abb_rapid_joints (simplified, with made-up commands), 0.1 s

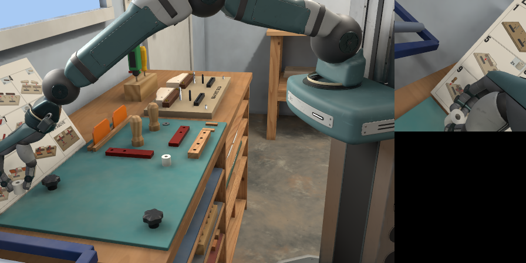R joints 1 63 61 17 16, 829 15 865, 4 17 -98, 97 -24 0, 16, tips 15 29 124, 24 60 125, 6 61 125. Torso joints 638. Base. Camera 612 814 1284, -21 -90 -39, -97 24 -3
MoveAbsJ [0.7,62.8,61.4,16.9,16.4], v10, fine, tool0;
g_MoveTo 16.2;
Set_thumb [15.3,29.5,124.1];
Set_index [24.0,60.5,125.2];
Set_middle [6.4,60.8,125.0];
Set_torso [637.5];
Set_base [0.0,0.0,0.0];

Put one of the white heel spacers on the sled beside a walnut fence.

MoveAbsJ [4.3,59.6,65.2,16.3,16.5], v300, fine, tool0;
g_MoveTo 1.3;
Set_thumb [16.2,40.7,120.7];
Set_index [22.9,55.0,123.5];
Set_middle [6.1,54.3,122.4];
